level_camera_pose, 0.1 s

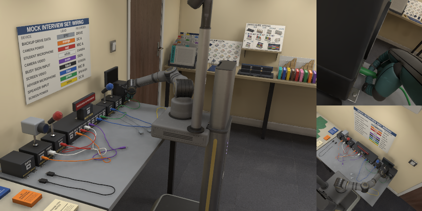R -193 779 2099, -38 90 18, 43 0 90, 0, tips 12 31 87, 15 47 91, 5 38 52. Base. Camera 806, 1 36 93, 100 -4 0
R452695775462590518543500590000t500500500i500500500m500500500 B500500500

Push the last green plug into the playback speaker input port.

R452695774462591518542500591000t505513494i504484490
